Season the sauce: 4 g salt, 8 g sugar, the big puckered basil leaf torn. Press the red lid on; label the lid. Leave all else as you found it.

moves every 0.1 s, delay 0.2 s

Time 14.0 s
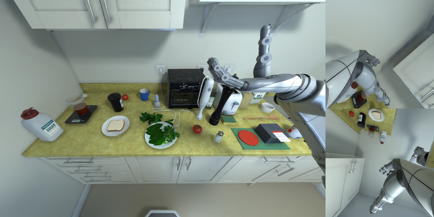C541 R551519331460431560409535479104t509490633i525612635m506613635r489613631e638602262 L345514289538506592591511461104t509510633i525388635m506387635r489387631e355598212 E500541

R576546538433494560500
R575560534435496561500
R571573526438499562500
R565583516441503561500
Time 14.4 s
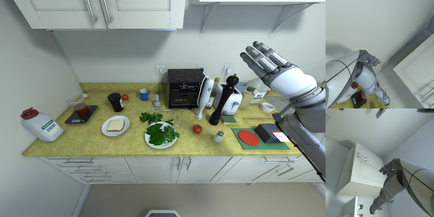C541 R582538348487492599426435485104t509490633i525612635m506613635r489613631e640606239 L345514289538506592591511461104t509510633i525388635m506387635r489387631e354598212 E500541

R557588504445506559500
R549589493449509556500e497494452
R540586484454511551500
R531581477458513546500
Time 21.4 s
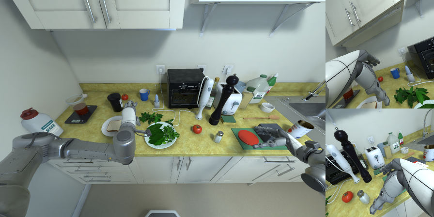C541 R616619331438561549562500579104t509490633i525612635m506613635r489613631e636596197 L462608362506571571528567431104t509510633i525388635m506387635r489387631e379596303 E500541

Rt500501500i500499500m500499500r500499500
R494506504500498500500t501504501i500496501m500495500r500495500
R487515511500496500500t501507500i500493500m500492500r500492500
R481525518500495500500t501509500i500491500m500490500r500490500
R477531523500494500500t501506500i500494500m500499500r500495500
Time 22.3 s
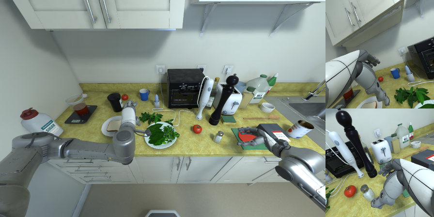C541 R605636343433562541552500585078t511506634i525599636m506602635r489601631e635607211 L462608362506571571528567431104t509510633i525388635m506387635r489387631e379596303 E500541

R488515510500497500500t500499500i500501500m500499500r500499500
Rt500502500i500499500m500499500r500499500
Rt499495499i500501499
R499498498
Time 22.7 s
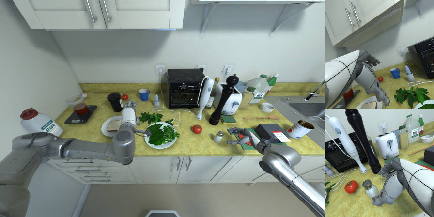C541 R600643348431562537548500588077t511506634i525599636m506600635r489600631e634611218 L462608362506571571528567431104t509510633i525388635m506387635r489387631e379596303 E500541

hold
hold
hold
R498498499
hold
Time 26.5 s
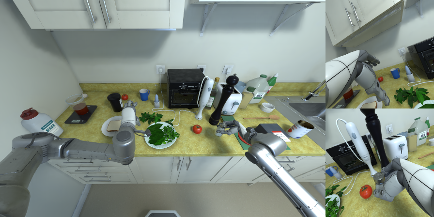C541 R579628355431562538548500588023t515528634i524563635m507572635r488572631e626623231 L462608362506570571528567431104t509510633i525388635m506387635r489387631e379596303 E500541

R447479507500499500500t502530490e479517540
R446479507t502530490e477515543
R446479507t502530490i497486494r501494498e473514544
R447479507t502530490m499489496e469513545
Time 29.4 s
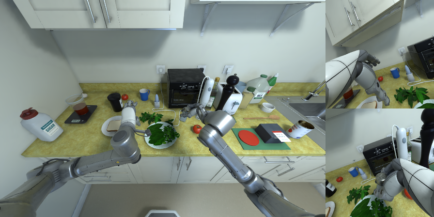C541 R528608364431562537547500588020t515529634i524560634m506571635r488571631e597635273 L462608361506571570528566430104t509510633i525388635m506387635r489387631e390626283 E500541

Rt499529490 L500499499501500500500e547540463
Rt499529490 Le541529470
Rt499529490
Rt498528490
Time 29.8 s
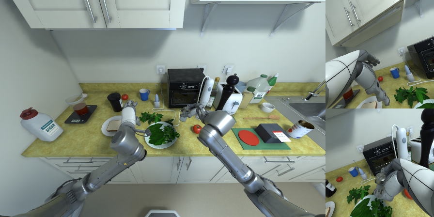C541 R528608364431562537547500588020t515530634i525559634m506571635r488571631e596635273 L462608362507571570528566430104t509510633i525388635m506387635r489387631e407641269 E500541

Rt498528490 L499500499
Rt498528490
Rt498528490i498491497m500487495
Rt498528490 B501504502
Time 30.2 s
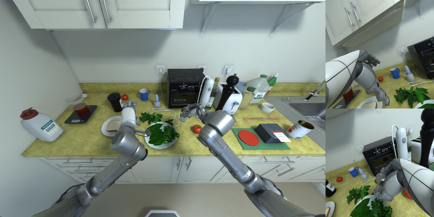C541 R528608364431562537547500588019t515530634i525559634m506571635r488572631e597635273 L462608362506571570528566431104t509510633i525388635m506387635r489387631e409642267 E500541

Rt498528490 B504513507
Rt498528490 B508524514
Rt498528490 B512535520
Rt498528490 B516545526
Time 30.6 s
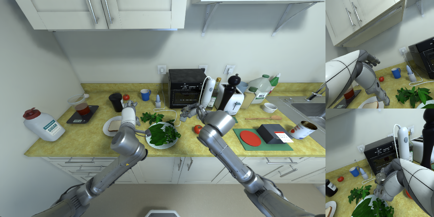C541 R527608364430561537547500588019t515530634i525559635m506571635r488572631e594635274 L461608362506571571528567431104t509510633i525388635m506387635r489387631e406642268 E500541

R496499500t498528490 B518553531
Rt497528490 B519559534
Rt497528490 B520563537
Rt497528490 B522566538
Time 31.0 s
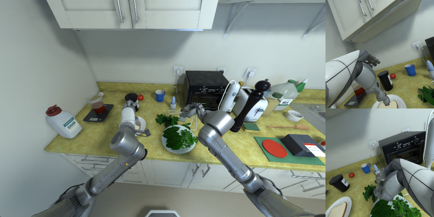C541 R527608364430562537547501588019t515530634i525559635m506571635r488571631e596635273 L462609361506571570528566431104t509510633i525388635m506387635r489387631e408642267 E500541

Rt497528490 B522567539
Rt497528490 B521566538
Rt497528490 B520562536
Rt497528490 B519557533
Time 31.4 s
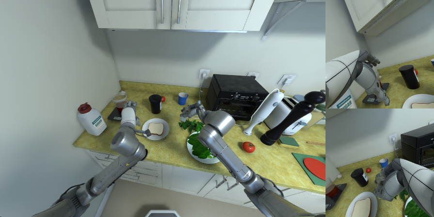C541 R528608364431562537547500588019t515530634i525559635m506571635r488571631e597635272 L462609361506571570528566431104t509510633i525388635m506387635r489387631e409642267 E500541

Rt497528490 B517550529
Rt497528490 B514541524
Rt497528490 B510531519
Rt496528490i498492497 B507520512
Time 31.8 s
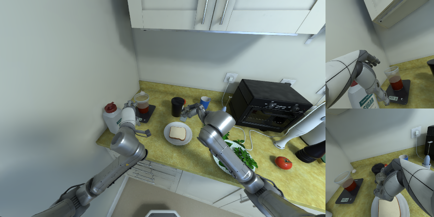C541 R528608363431562537547500588019t515530634i525559635m506571635r488571631e598635272 L463609361507571570528566431104t509510633i525388635m506387635r489387631e410642267 E500541

Rt496528490 B503509506
Rt496528490
Rt496528490
Rt496528490
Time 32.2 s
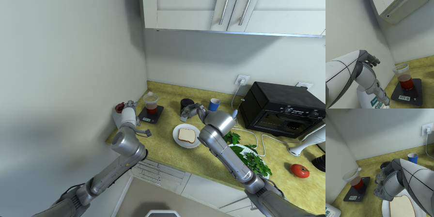C541 R528608363431562537547500588019t515530634i525559635m506571635r488571631e598635272 L463608361507571570528566431104t509510633i525388635m506387635r489387631e410642267 E500541

Rt496528490
Rt496528490
Rt496528490m500486494
Rt496528490
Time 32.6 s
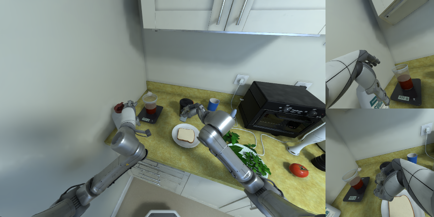C541 R528608364431562537547500588019t515530634i525559635m506571635r488571631e597635273 L462608362506571570528566431104t509510633i525388635m506387635r489387631e409642267 E500541

Rt496528490
Rt495528490
Rt495528490
R497498501501500498500t495528490
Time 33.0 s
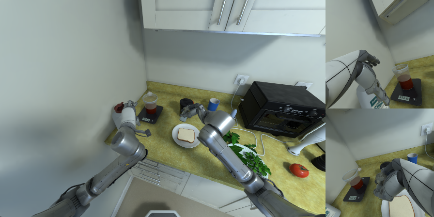C541 R528608364431562537547500588019t515530634i525559635m506571635r488571631e596635273 L462608361506571570528567431104t509510633i525388635m506387635r489387631e408642268 E500541

R492496506503499494500t495528490
R487494512506498489500t495528490
R483493517508497485500t495528490
R480493520509497483500t495528490
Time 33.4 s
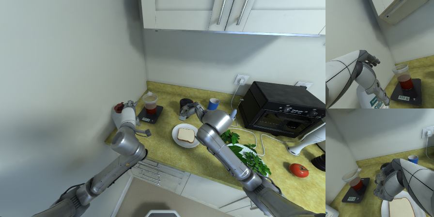C541 R525607367435566538545493589019t515530634i525559635m506571635r488571631e595634278 L462608362506571570528567431104t509510633i525388635m506387635r489387631e408642268 E500541

R479492520510496483500t495528490r501493498
R479492519510496482500t495528490
R480492519510496482500t495528490
R480493519510497483500t494528490e492482528
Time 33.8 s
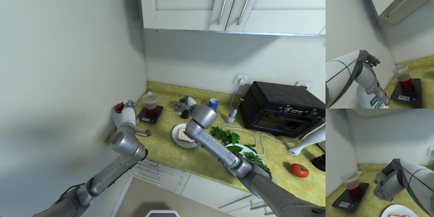C541 R518605376451575545536471588019t515530634i525559635m506571635r489571631e592628289 L462608361506571570528567431104t509510633i525388635m506387635r489387631e409642267 E500541

R479493519510497483500t494528490
R480493520509496483500t494528490
R480493520509496483500t494528490i498493497
R480493519510496483500t494528490
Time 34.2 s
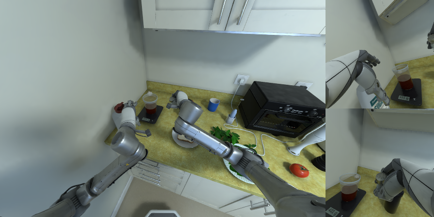C541 R510603385468578553522452585019t515530634i525559635m506571635r489571631e588621300 L462608361506571570528567431104t509510633i525388635m506387635r489387631e409642267 E500541

R479493519510496483500t494528490
R480493519510497483500t494528490
R480494519510497482500t494528490e488479521
R480494519509496482500t494528490
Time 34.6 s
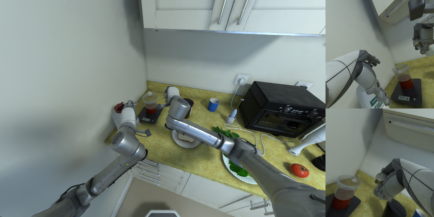C541 R502601394485576563504437578020t515530634i525560635m506571635r489571631e583614309 L462608361506571570528567431104t509510633i525388635m506387635r489387631e409642267 E500541

R480494520509496483500t494528490
R481494519510496483500t494528490
R481494519510496483500t493528490
R481494519509496483500t493528490
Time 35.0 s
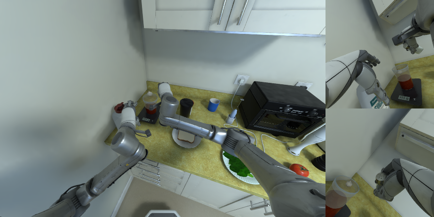C541 R495599403500569572483429568020t515530634i525560635m506571635r489571631e577606316 L462608361506571570528567431104t509510633i525388635m506387635r489387631e409642267 E500541

R481495518509496483500t493528490e485480515
R482496517510496483500t493528490e486481514
R484497516510496483500t493528490e487483512
R486499514509496483500t493528490e487486509
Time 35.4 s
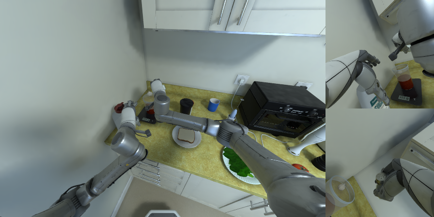C541 R487597412512557581462427557020t515530634i525560635m506571635r489571631e572599322 L462608361506571570528567431104t509510633i525388635m506387635r489387631e409642267 E500541

R488500512509496483500t493528490e489487508
R490502510510496483500t493528490e491488507
R492504509510497483500t493528490
R494504508509497483500t493528490
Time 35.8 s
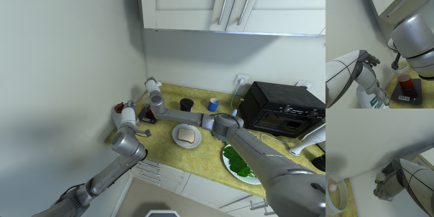C541 R482597418521542589442432545020t515530634i525560635m506571635r489571631e567593326 L462608361506571570528566431104t509510633i525388635m506387635r489387631e409642267 E500541

R495505506509496482500t492528490
R495505505509496482500t492528490i499493498
R495506505509496483500t492528490
R495505506509496483500t492528490
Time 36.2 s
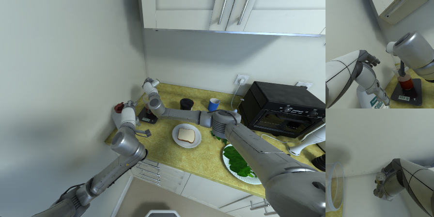C541 R480598421525526593426443535020t515530634i525560635m506571635r489571631e565591327 L462608361506571570528566431104t509510633i525388635m506387635r489387631e409642267 E500541

R496506506509496483500t492528489e494489505
R496506506509496483500t492528489e493488505
R496505506509497483500t492528489
R496505506509497482500t492528490
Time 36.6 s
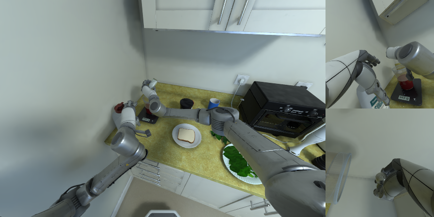C541 R477601425523504597411461523020t515530633i525560635m506571635r489571631e563586329 L462608361506571570528566431104t509510633i525388635m506387635r489387631e409642267 E500541

R496505506509496482500t492528490
R497505506509496483500t492528490m501486494
R497505506509496483500t492528490
R497505507509497483500t491528490
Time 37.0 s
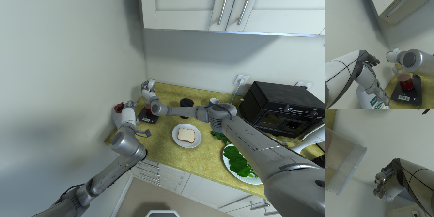C541 R475603428517486597403483515020t515529633i525560635m506571635r489571631e560583330 L462609361506571570528566431104t509510633i525388635m506387635r489387631e409642267 E500541

R497505507509497482500t491528490
R497504506508497484500t491528490m499487494
R498503505507497486500t491528490
R499502503505498490500t491528490i498494497
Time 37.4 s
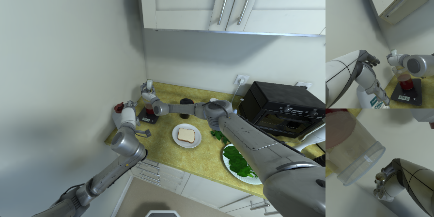C541 R473605431508470595401506510020t515529633i525560635m508571635r489571631e556580331 L462609361506571570528566431104t509510633i525388635m506387635r489387631e409642267 E500541

Rt491528490
Rt491528490
Rt491528490i499494498
Rt491527490m499486494
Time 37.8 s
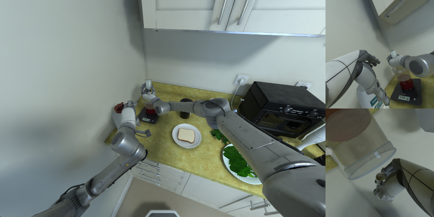C541 R473606432503465594401514508020t515530633i525560634m508571635r489571631e554579331 L462608361506571570528566431104t509510633i525388635m506387635r489387631e409642267 E500541

Rt491527490
Rt491527490
R501498497t491527490
Rt491527490
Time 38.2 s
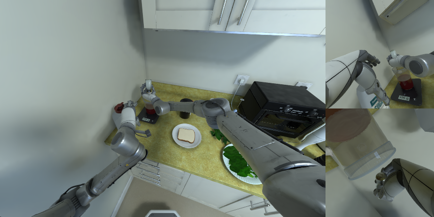C541 R473606432503465594401514508020t515530633i525560635m507571635r489571631e554579331 L462609361506571570528566431104t509510633i525388635m506387635r489387631e409642267 E500541

Rt491527490
Rt491527490
R501498498t491527490
Rt491527490
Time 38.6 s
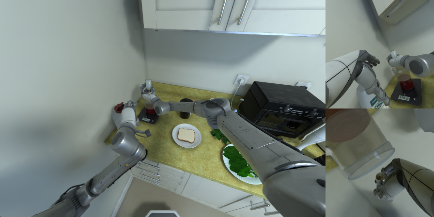C541 R473606432503465594401514508020t515530633i525560635m507571635r489571631e555579331 L462608361506571570528566431104t509510633i525388635m506387635r489387631e409642267 E500541

Rt491527490
Rt491527490r500493497
Rt491527490
Rt491527490
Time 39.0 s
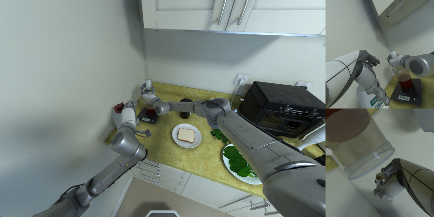C541 R473606432503465594401514508020t515530633i525560635m507571635r489571631e555579331 L462608361506571570528566431104t509510633i525388635m506387635r489387631e409642267 E500541

R501497498t491527490r500494498
R501477498t491527490e505485504
R501451498t491527490e513470508
R501470498t491527490
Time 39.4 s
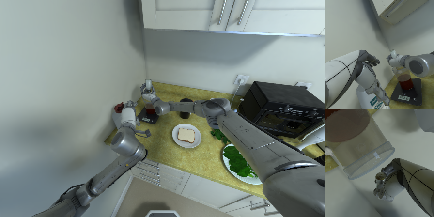C541 R473603432503465594401514508020t515530633i525560635m507571635r488571630e556577332 L462608361506571570528566431104t509510633i525388635m506387635r489387631e409642267 E500541

R501521498t491527490
R500522498t491527490
R500477499t490527490
R501475499t490527490
